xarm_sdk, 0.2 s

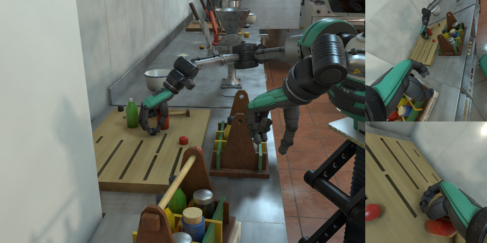R 634 -267 48, 7 0 -100, 100 -2 7, 11, tips 15 35 123, 24 60 124, 6 62 124, -10 40 59, -21 40 53. L 519 279 213, 2 -7 -100, -32 94 -8, 40, tips 15 -19 124, 24 -75 126, 7 -75 125, -10 -41 66, -21 -39 59. Base. Camera 896 930 549, -27 -89 -36, -95 30 -3
right.set_servo_cartesian([633.5, -267.4, 47.8, 175.7, -0.1, 88.9])
right.set_gripper_position(102)
right.move_thumb(15.0, 34.8, 122.8)
right.move_index(23.9, 60.5, 124.5)
right.move_middle(5.6, 62.0, 124.2)
right.move_ring(-10.0, 40.1, 59.2)
right.move_little(-21.4, 40.0, 53.0)
left.set_servo_cartesian([519.5, 279.1, 212.6, -175.6, 0.0, -161.2])
left.set_gripper_position(357)
left.move_thumb(15.1, -19.4, 124.1)
left.move_index(23.5, -74.5, 125.6)
left.move_middle(6.7, -74.8, 125.3)
left.move_ring(-10.0, -40.6, 65.8)
left.move_little(-21.4, -38.7, 59.2)
base.move(0.0, 0.0, 0.0)

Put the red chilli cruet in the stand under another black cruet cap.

right.set_servo_cartesian([633.2, -268.7, 72.4, 175.7, -0.1, 89.0])
right.set_gripper_position(0)
right.move_thumb(18.8, 63.6, 108.9)
right.move_index(20.9, 44.7, 118.0)
right.move_middle(5.3, 46.3, 116.8)
right.move_ring(-10.0, 41.0, 57.1)
right.move_little(-21.2, 40.6, 51.9)
left.set_servo_cartesian([519.7, 279.0, 212.6, -175.6, 0.0, -161.2])
left.set_gripper_position(358)
left.move_thumb(15.2, -19.2, 124.1)
left.move_index(23.5, -74.4, 125.2)
left.move_middle(6.7, -74.9, 125.2)
left.move_little(-21.2, -38.6, 59.2)
base.move(0.0, -0.1, 0.0)
